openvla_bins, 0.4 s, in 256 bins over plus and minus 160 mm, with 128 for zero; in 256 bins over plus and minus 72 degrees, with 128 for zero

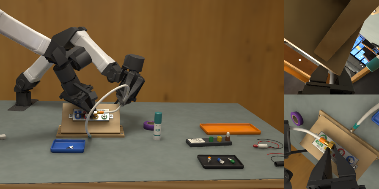R -165 62 1221, 31 75 58, -62 62 -48, 12. L -66 30 1215, -4 29 -96, 88 47 11, 6. Camera 1255, 5 -97 -23

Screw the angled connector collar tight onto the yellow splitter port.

131 126 130 119 160 179 31 128 128 128 128 128 128 17
